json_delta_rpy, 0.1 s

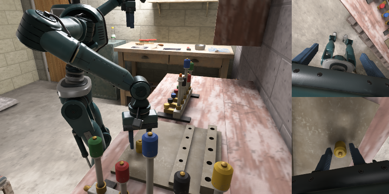R 211 -560 40, 0 0 -100, -100 7 0, 46. L 301 59 389, 0 0 -100, 0 -100 0, 110. Base. Camera 96 -1094 458, 23 89 -40, 97 -25 0

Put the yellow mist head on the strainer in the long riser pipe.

{}
